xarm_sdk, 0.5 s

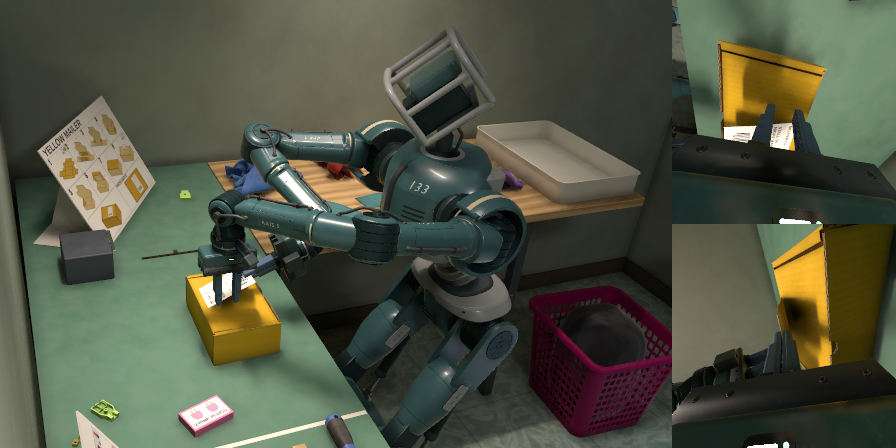R 471 -33 126, 93 -4 -36, -36 2 -93, 0. L 543 32 123, 0 0 -100, 100 -4 0, 26. Base. Camera 962 1213 991, -43 -77 -48, -89 44 9
right.set_servo_cartesian([470.6, -33.4, 125.6, -111.4, 0.3, -92.7])
right.set_gripper_position(0)
left.set_servo_cartesian([543.5, 31.8, 122.9, 179.9, -0.2, 87.9])
left.set_gripper_position(198)
base.move(0.0, 0.0, 0.0)

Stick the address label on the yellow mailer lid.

right.set_servo_cartesian([463.0, -34.0, 103.1, -111.5, 0.3, -92.7])
right.set_gripper_position(4)
left.set_servo_cartesian([540.8, -36.3, 100.7, 178.3, -0.3, 87.6])
base.move(0.2, 0.1, 0.0)
